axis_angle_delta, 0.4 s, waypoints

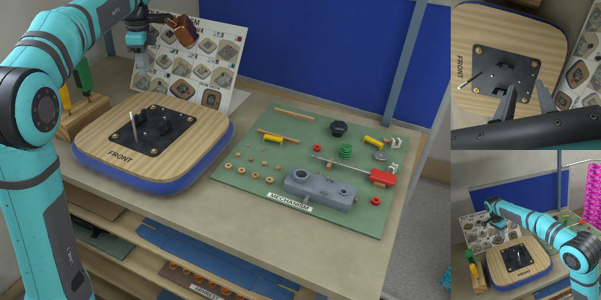R 654 -251 216, 0 1 -100, 96 -29 0, 34. Base. Camera -415 -235 739, 76 -18 -63, -25 -97 -1

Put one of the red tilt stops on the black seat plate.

position: -8.3 -14.7 -4.8; rotation: -0.03 0.01 1.00 20.2
base: 0.0 0.0 0.0
